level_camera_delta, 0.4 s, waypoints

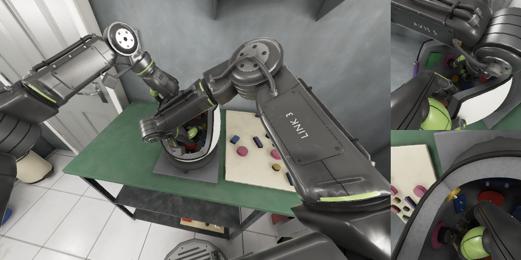R 41 353 390, 79 -4 61, 1 100 5, 0, tips 17 52 116, 16 57 124, 6 43 71, -10 40 63, -21 40 57. L -103 261 412, -11 91 40, -94 -22 24, 26, tips 11 -21 123, 23 -63 125, 4 -63 126, -10 -43 56, -22 -41 51. Base. Camera 510, 0 68 73, 100 0 0

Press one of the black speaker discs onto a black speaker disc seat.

R501498498500500500502t498483506i499504502m501500501r500501501l500500501 L502502498500500501485t511445470i497525490m502524487r500501500l501501501 B500500500
